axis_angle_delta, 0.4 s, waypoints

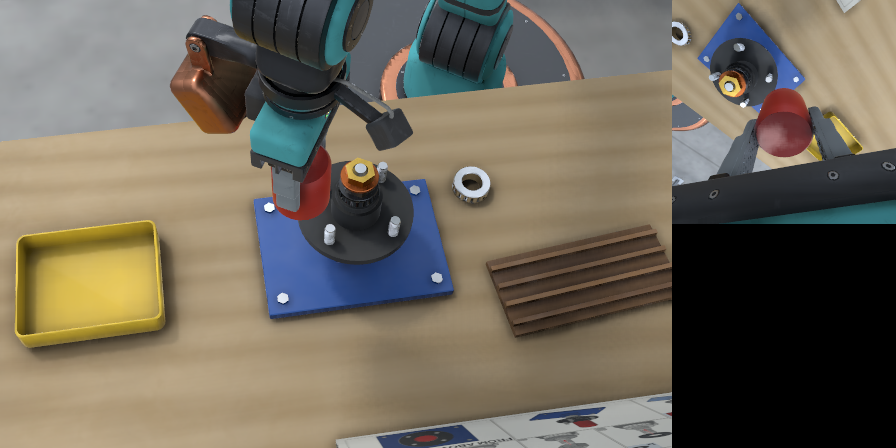R 593 -324 251, -1 1 -100, 89 -45 -1, 54. Base. Camera 1027 -364 909, -49 9 -87, 10 99 4

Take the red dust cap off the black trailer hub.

position: 6.2 -8.5 -12.8; rotation: -0.03 -0.02 -1.00 18.2; gripper: 4.4
